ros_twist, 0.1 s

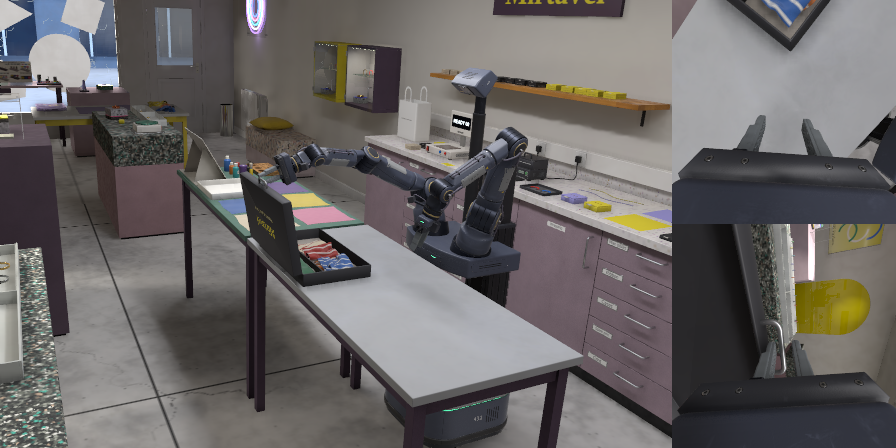R 860 -108 1201, 94 0 -35, 35 0 94, 22. L 411 272 1012, 25 -21 -94, -83 -56 -10, 52. Base. Camera 1656 2109 1774, -43 -85 -30, -90 44 4

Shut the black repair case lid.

right_twist: {linear: {x: 0.002, y: 0.008, z: -0.003}, angular: {x: 0.00, y: 0.00, z: 0.00}}
right_gripper: {position: 0.018}
left_twist: {linear: {x: 0.000, y: 0.000, z: 0.000}, angular: {x: 0.00, y: 0.00, z: 0.00}}
left_gripper: {position: 0.052}
cmd_vel: {linear: {x: 0.000, y: 0.000}, angular: {z: 0.00}}
